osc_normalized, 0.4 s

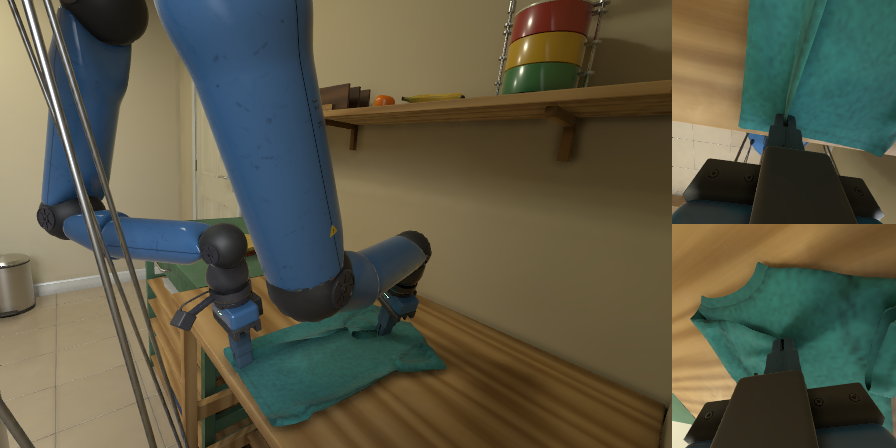R 549 -39 22, 14 28 -95, -19 -93 -31, 3. L 237 39 23, 17 0 -99, 0 -100 0, 4. Base. Camera 6 -446 397, 65 73 -21, 75 -65 8

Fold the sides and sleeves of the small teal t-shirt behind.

[-0.001, -0.030, -0.002, 0.000, 0.000, 0.000, 0.53, 0.004, -0.018, -0.010, 0.000, 0.000, 0.000, 0.54, 0.000, 0.000, 0.000]
